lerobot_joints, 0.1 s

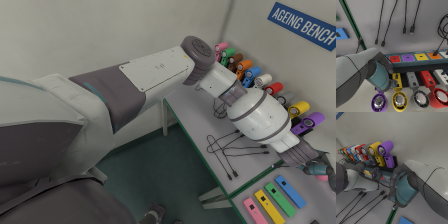R joints 17 71 -38 112 41 -15 80, 575 -315 107, 18 68 -71, 97 -25 0, 0, tips 25 46 133, 32 62 135, 9 56 79. L joints 86 1 -112 91 21 -72 -62, 681 -231 146, 100 -6 -8, 9 19 98, 12, tips 21 -35 153, 23 -81 155, 9 -55 91. Torso joints 554. Base. Camera 109 39 742, 47 31 -82, 54 -84 0
{"right_j1.pos": 16.9, "right_j2.pos": 71.3, "right_j3.pos": -38.2, "right_j4.pos": 111.5, "right_j5.pos": 41.5, "right_j6.pos": -15.3, "right_j7.pos": 79.6, "right_grip.pos": 0, "right_thumb_x.pos": 25.3, "right_thumb_y.pos": 46.3, "right_thumb_z.pos": 133.3, "right_index_x.pos": 31.5, "right_index_y.pos": 61.6, "right_index_z.pos": 134.9, "right_middle_x.pos": 8.9, "right_middle_y.pos": 55.9, "right_middle_z.pos": 78.5, "left_j1.pos": 85.8, "left_j2.pos": 1.5, "left_j3.pos": -112.4, "left_j4.pos": 91.4, "left_j5.pos": 21.2, "left_j6.pos": -71.7, "left_j7.pos": -62.3, "left_grip.pos": 10, "left_thumb_x.pos": 21.3, "left_thumb_y.pos": -35.3, "left_thumb_z.pos": 152.7, "left_index_x.pos": 23.4, "left_index_y.pos": -80.6, "left_index_z.pos": 154.9, "left_middle_x.pos": 8.8, "left_middle_y.pos": -54.8, "left_middle_z.pos": 90.7, "t1.pos": 553.9, "forward.pos": 0.0, "left.pos": 0.0, "turn_left.pos": 0.0}

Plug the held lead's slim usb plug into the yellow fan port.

{"right_j1.pos": 17.0, "right_j2.pos": 71.3, "right_j3.pos": -38.3, "right_j4.pos": 111.4, "right_j5.pos": 41.6, "right_j6.pos": -15.3, "right_j7.pos": 79.5, "right_grip.pos": 0, "right_thumb_x.pos": 25.4, "right_thumb_y.pos": 55.9, "right_thumb_z.pos": 128.8, "right_index_x.pos": 29.8, "right_index_y.pos": 52.8, "right_index_z.pos": 128.6, "right_middle_x.pos": 8.9, "right_middle_y.pos": 55.9, "right_middle_z.pos": 78.5, "left_j1.pos": 85.9, "left_j2.pos": 3.5, "left_j3.pos": -109.5, "left_j4.pos": 98.2, "left_j5.pos": 22.9, "left_j6.pos": -77.8, "left_j7.pos": -57.2, "left_grip.pos": 10, "left_thumb_x.pos": 21.5, "left_thumb_y.pos": -35.3, "left_thumb_z.pos": 152.7, "left_index_x.pos": 22.5, "left_index_y.pos": -80.7, "left_index_z.pos": 154.0, "left_middle_x.pos": 8.8, "left_middle_y.pos": -54.7, "left_middle_z.pos": 92.4, "t1.pos": 554.5, "forward.pos": -0.1, "left.pos": 0.0, "turn_left.pos": 0.0}
